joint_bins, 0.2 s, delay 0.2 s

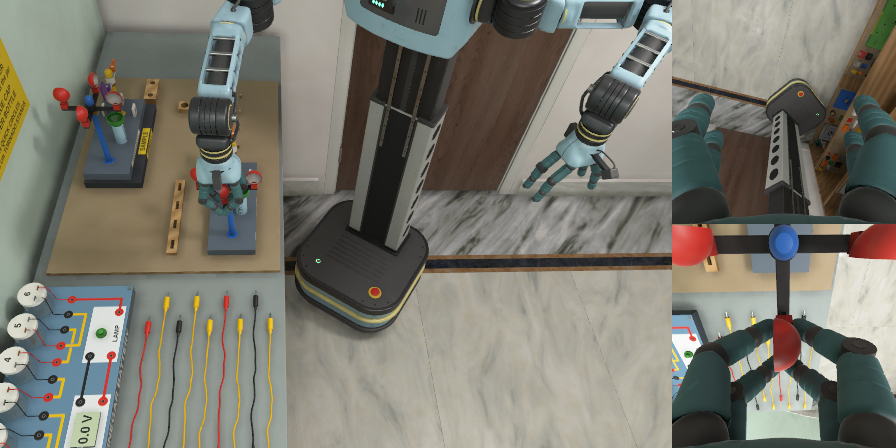R joints 82 5 -90 34 -91 79 83, 632 -97 242, 4 7 -100, -58 82 3, 8, tips 18 -12 130, 19 12 131, -19 4 131, -19 -7 130. L joints 74 124 -79 131 -85 82 -33, 251 470 324, 0 0 -100, 77 -64 0, 112, tips 19 66 131, 19 -66 131, -19 -66 131, -19 66 131. Torso joints 903. Base. Camera 1180 408 1139, -56 -26 -79, -51 85 8

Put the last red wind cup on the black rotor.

127 125 128 123 128 127 126 0 128 128 128 128 128 128 128 128 128 128 128 128 128 128 128 128 128 128 128 255 128 128 128 128 128 128 128 128 128 128 128 128 128 128 128 128
